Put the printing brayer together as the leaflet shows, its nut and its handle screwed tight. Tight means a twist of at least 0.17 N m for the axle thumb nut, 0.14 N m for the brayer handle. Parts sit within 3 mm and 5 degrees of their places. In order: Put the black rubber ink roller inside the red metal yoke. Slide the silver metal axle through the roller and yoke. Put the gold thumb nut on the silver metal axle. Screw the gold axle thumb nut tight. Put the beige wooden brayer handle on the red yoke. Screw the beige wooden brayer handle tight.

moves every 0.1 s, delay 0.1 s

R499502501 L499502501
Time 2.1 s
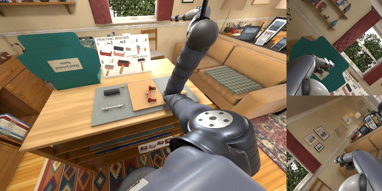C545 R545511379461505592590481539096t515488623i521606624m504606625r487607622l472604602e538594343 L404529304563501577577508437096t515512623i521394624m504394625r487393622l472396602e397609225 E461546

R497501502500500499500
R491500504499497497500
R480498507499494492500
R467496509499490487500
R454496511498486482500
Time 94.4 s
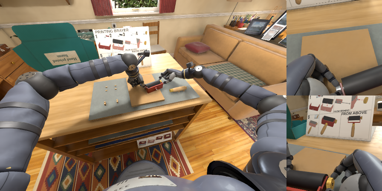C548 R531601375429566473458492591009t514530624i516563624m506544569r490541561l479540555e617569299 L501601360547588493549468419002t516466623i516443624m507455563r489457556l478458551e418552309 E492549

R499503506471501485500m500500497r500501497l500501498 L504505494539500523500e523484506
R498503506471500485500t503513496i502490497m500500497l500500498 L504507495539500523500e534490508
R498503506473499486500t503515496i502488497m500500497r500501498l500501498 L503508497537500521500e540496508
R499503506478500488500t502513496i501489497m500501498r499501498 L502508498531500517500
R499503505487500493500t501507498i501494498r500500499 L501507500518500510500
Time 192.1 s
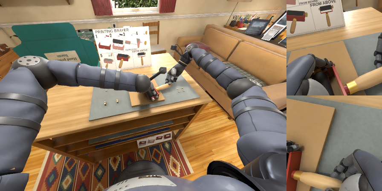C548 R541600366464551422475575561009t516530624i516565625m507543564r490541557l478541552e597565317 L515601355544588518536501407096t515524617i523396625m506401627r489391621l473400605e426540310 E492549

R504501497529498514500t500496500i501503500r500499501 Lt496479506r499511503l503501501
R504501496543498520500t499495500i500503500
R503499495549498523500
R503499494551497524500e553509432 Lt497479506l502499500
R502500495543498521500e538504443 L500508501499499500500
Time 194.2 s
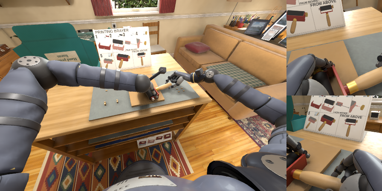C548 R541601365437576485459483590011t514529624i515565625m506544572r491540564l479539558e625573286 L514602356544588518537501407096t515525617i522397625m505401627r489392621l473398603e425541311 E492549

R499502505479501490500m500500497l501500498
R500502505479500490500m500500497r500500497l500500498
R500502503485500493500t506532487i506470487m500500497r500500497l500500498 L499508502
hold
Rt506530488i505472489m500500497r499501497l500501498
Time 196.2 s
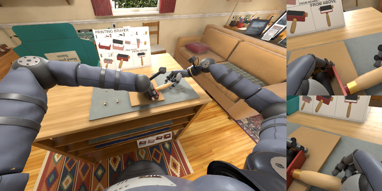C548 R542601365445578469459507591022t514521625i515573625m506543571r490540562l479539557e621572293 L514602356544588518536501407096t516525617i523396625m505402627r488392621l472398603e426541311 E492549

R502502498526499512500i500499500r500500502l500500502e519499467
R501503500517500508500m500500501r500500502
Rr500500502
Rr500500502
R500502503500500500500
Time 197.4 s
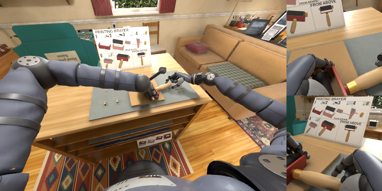C548 R542601365434575495460470587013t515527625i515567626m506543574r490540566l479539560e627574283 L514601356543588518537501407096t516524617i522396625m505401627r489392621l472398603e425541311 E492549

R499502502498500499500t500509497i501490497m500500499l500500499
R499502503492500497500t502522493i503477493m500500497r500500497l501500498
R499502505484501493500t504533487i506467486l501500497
R499502505480501491500t504532487i506467486m500500497r500500497
R499502505479501490500t505533486m500500497r500500497l501500497
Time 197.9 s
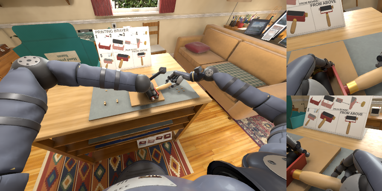C548 R541601365439577483459487590011t514528624i515565625m506543572r490540563l479539557e625572286 L514601356543588518537501407096t516524617i522396625m505402627r489392621l472398603e425541311 E492549

R499502505479500490500i506470487m500500497r500500497
R499503504479500490500m500500497r500500497l500500498
R499503503485500493500t507533486m500500497r500500497l500500498
R500504502t506531487m500500497l500500498 Lr500507502l502501501
Rt505529488m500500497r500501498l500501498
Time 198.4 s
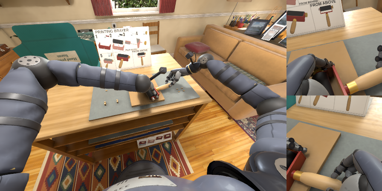C548 R541600366450576459460522589007t515532623i515564625m507543567r491540559l479539554e618571298 L514601356543588518536501407096t516524617i522396625m505402627r489392621l472398603e426540311 E492549

hold
Rt504526489i505472488m500501498r499501499l500501499 Ll501504502
R501505501504500501500
R501505500509500504500t503522492i504476491l500501499
R500505500508499503500t500510497i500489497
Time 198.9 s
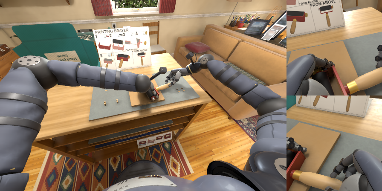C548 R542600366449577462460518590007t517532623i518564625m507544564r490541557l479540552e618571298 L514601356543588518536502407096t516524617i522396625m505402627r489392621l472399604e426540311 E492549

Rt498499500i499500500m500499501r501500500l500499500 Ll502501500
Rt498497500i499501499l500499501
R499505501500500501500t498496500i499502499
Rt498496500i499503500
Rt499494500i500504500m500500504r499500503l501500502 Lt496479505l502500500
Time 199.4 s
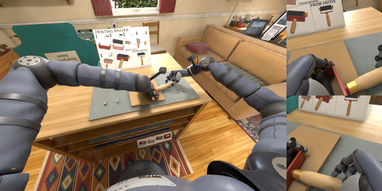C548 R541601365447577465459513590013t516528623i515569625m507543564r491541557l478540552e620571296 L514601356543588518537501407096t516524617i522396625m505402627r489392621l472399604e426540311 E492549

Rt500494501i500504500m500500506r499499504l501498503
R500501503501500500500t500496501i500503500m500500506l501499505
R500502502509500504500i500500501m500500505r500500502
R501502500519499509500i500499500m500500504r500500502l500500503
R502503498525499511500i500498500r500500502
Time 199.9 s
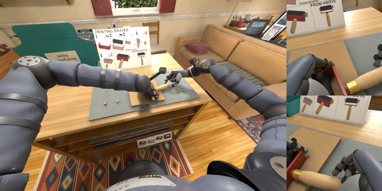C548 R541601365444578473459502591021t515522624i515573626m507543572r490540562l479539557e621572293 L514601356543588518537501407096t516524617i522396625m505402627r489392621l472399604e426541311 E492549

R502503498525499512500r500500502e519499467
R501503500517500508500r500500502l500501501
Rr500500502
R499502503501500501500r500500502
hold
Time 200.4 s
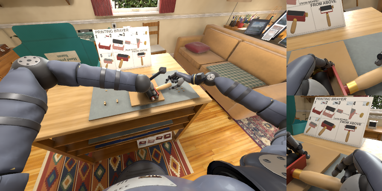C548 R542601365434575496460469586020t515522624i515571625m507543574r490540565l478539559e627573283 L514601356543588518537501407096t516524617i522395625m505402627r489392621l472399604e425541311 E492549

hold
R500504503499500501500
R500506503t500504500i500496500
R499505503498500501500t500508500i500492500 L499508502
R499503503498500500500t501509498i501491498r500500499
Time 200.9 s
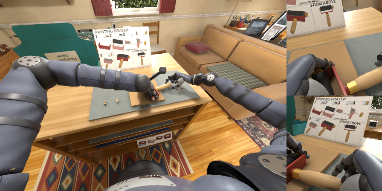C548 R542602365433574495460470587017t515524624i515569625m507543574r490540566l479539559e627574283 L514601356543588519537501407096t516524617i522395625m505402627r489392621l472399604e426541311 E492549

Rt502519495i503481494m500500497r500500497l500500498
R499502502498500499500t503529489i505471488l501500497
R499502503489499495500t503530488i505470487m500500497r500500497 Lt495479505r500507502l503501500
R499502505479499491500t503531488i505469487m500500497r500500497l501501498
R499502506475501489500t504531487m500500497r500500497l501500498
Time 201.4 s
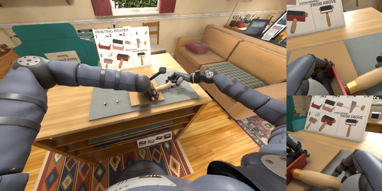C548 R541602365436576485458482589010t514529624i515565624m507543571r490540562l479539556e626573285 L514601356543588518537501407096t516524617i522396625m505402627r489392621l472399604e425541311 E492549

R499502505476501488500i505471488m500500497r500500497l500500498
R500502503485500492500t506533486m500500497r500500497l500500498
hold
Rm500500497r500501498l500501498
hold
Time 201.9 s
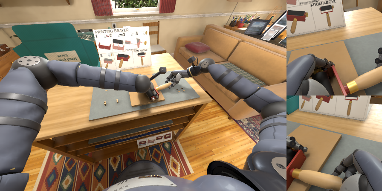C548 R541602365446576465459512590009t513530624i515564624m507543566r490540559l479540553e620572295 L514601356544588519537501407096t516524617i522395625m505402627r488392621l472399604e426541311 E492549

Rt505523492i504478492 Lt501483506i498518504m500501500r500505502l502500500
Rt501508498i501492498m500500501l500500501 Lt498495502i499506502m500501500r500502501l501500500
Rt500499500i500501500r500499501l500499501 Lt500501500i500499500m500499500r500499500l500499500
Rt500498500i500502500 Lt500501499i500497499m500497500r500498499l500498499
Rt500497500i500503500m500500501 Lt498502498i500496499m499496500r500497498l501497498
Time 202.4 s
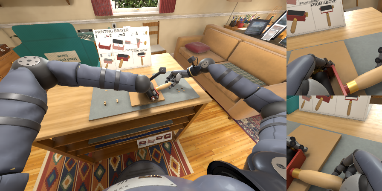C548 R541602365446576465459512590011t514528624i515566625m507543565r491540558l478540553e620571295 L514602356543588519537501407096t516527616i523394624m506401627r489390620l472398604e426541311 E492549

R500501503t500496500i500503500 Lt500502497i500496498m499495499r500497498
Rt501488500i500510500m500500504r500500502l500500502 Lt499506495i499485490m499485492r500490493l499484488
Rt501490500i500508500m500500506r500501505l501498503 Lt496504495i498484489m498478487r499490493l499483487
Rt501493500m499500506 Lt494503495i498491492m499486491
Rm499500504l501499503 Lt498500496i499497496m499493495l500495496
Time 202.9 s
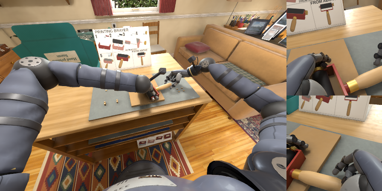C548 R541601365446576465459512590027t514517624i515576625m507543570r491540562l479539556e620571295 L514603355543588518537500407096t516535609i521379615m504381617r488379613l472387595e426541311 E492549

Rm500500503r499500502 Lt497498499i501500500l499496497
Rr499500502 Lt496497502i500500501
Rr500500502l500500501 Lt496497502i500500501
Rl500501501 Lt497496502
Rr500500501 Lt497496502
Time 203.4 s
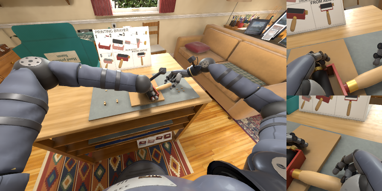C548 R541601365446576465459512590029t515516624i515576625m507543574r490540565l479538559e620571295 L514603355543588518538500407096t515535606i521379614m504378615r488378612l472383593e426541311 E492549

Rl500501501 Lt497496503
hold
Lt498496503
Lt498496503
hold
Lt497497502
hold
hold
Lt497498501
hold
hold
hold
hold
Lt497498501
hold
Lt497499500
hold
hold
Lt498498501
hold
hold
hold
hold
Lt498498501
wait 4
Lt498499501
hold
Lt498498501
